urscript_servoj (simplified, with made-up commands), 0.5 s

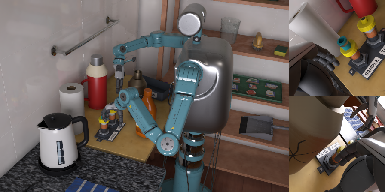R joints 84 33 -88 88 110 -62 -56, 461 -66 967, 0 0 -100, -22 97 0, 72, tips 15 3 125, 21 91 125, 4 91 126. L joints 6 41 0 136 45 -87 13, 388 263 956, -2 -3 -100, -94 35 1, 68, tips 15 -6 125, 21 -88 126, 4 -88 125. Torso joints 341. Base. Camera -45 1546 1849, 19 -86 -48, -97 -25 5
right: servoj([1.4684, 0.5688, -1.5298, 1.5435, 1.9226, -1.0810, -0.9709])
right: rq_move(63)
right: set_thumb([0.015, 0.003, 0.125])
right: set_index([0.021, 0.091, 0.125])
right: set_middle([0.004, 0.091, 0.126])
left: servoj([0.1108, 0.7172, -0.0035, 2.3764, 0.7834, -1.5210, 0.2217])
left: rq_move(75)
left: set_thumb([0.015, -0.006, 0.125])
left: set_index([0.021, -0.088, 0.126])
left: set_middle([0.004, -0.088, 0.125])
set_torso([0.341])
set_base([0.000, 0.000, 0.0000])

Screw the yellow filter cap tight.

right: servoj([1.3222, 0.8492, -1.4891, 1.5626, 1.9641, -1.1235, -1.2593])
right: set_index([0.021, 0.090, 0.126])
left: servoj([0.5036, 0.4583, -0.4192, 2.2452, 0.5408, -1.6930, 0.3998])
left: set_thumb([0.015, -0.006, 0.124])
left: set_index([0.021, -0.089, 0.125])
left: set_middle([0.004, -0.089, 0.125])
